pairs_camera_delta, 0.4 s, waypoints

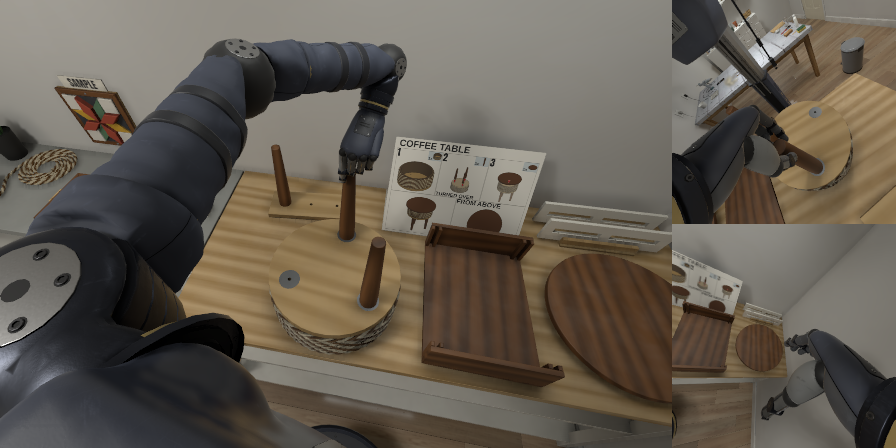R 478 77 185, 0 62 78, 60 -62 49, 96, tips 15 -12 123, 21 106 124, 4 106 125, -13 107 122, -28 104 102. L 24 -113 697, -12 59 80, 33 -74 59, 10, tips 17 -29 124, 16 -64 125, 7 -44 63, -10 -43 56, -22 -42 50. Base. Head 37 52. Camera 1644, 0 -62 -78

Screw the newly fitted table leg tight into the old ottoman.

R: position x=+2 y=+1 z=+0 rotation rx=+0.0 ry=-0.1 rz=+0.1 thumb thumb_x=+0 thumb_y=+0 thumb_z=+0 | L: position x=+1 y=+2 z=+5 rotation rx=+12.9 ry=-5.8 rz=+29.0 grip=+13 thumb thumb_x=+0 thumb_y=+12 thumb_z=+0 index index_x=+0 index_y=-11 index_z=+0 middle middle_x=+0 middle_y=+1 middle_z=+4 ring ring_x=+0 ring_y=+1 ring_z=+2 little little_x=+0 little_y=+1 little_z=+1 | base forward=+0 left=+0 turn_left=+0.0 | head pan=-0.1 tilt=+0.0
